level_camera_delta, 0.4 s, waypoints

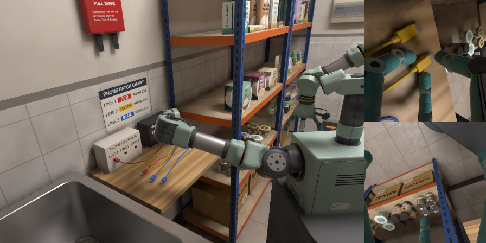R 498 485 933, 0 100 0, -100 0 1, 142, tips 0 -82 147, 71 41 147, -71 41 147. L -29 577 1204, 20 70 69, 19 -72 67, 31, tips 0 24 146, 20 -12 147, -20 -12 146. Base. Camera 600, -2 39 92, 100 6 0

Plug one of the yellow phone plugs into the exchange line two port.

R500500499500500500500 L500510500500500500476t500488495i484509493m515508493
